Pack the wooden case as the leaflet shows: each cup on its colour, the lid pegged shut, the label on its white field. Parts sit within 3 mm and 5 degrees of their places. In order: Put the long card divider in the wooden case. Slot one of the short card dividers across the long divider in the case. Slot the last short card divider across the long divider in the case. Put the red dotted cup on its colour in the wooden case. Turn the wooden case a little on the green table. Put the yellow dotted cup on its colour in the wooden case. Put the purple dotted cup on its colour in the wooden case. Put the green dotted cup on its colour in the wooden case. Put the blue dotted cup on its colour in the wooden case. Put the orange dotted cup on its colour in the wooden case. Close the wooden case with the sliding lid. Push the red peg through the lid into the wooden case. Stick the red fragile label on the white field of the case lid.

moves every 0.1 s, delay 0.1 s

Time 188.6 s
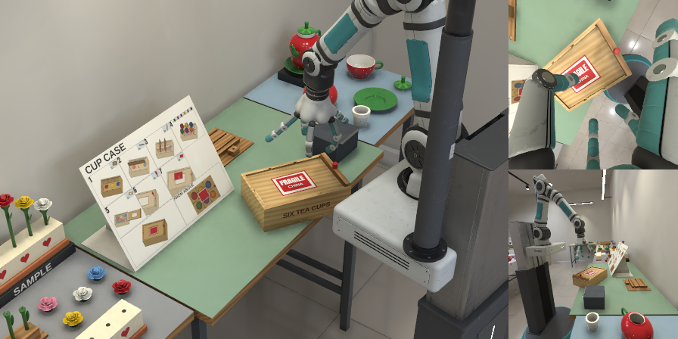C536 R541805697497600506538507408080t500452647i612463629m528539647r472539647l389464631e587669638

hold
hold
hold
hold
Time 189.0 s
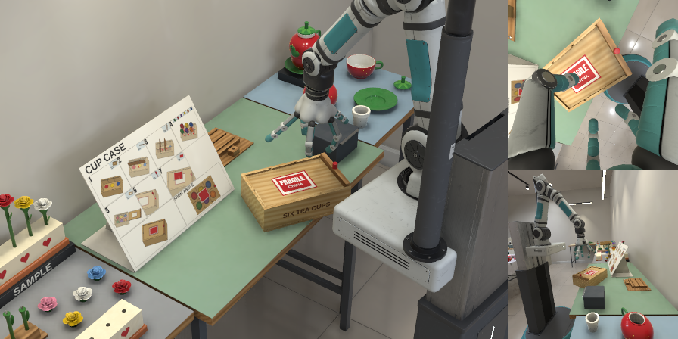C536 R541805697497600506538507408080t500452647i612463629m528539647r472539647l389464631e587669638

hold
hold
hold
hold
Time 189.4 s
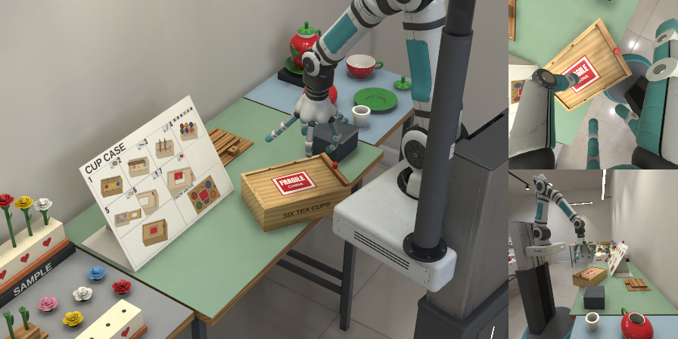C536 R541805697497600506538507408080t500452647i612463629m528539647r472539647l389464631e587669638

done
